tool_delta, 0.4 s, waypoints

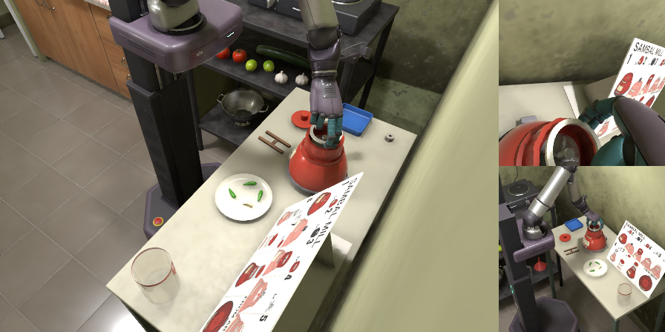R 200 624 646, -1 100 0, 11 0 -99, 78, tips 16 1 125, 24 95 126, 5 94 125, -10 43 56, -22 42 51. Base. Camera 803, 0 77 64, 100 0 0

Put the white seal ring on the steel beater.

R502500507500497500485t500512501i499495501m500494500r500500500l501500500 B500500500
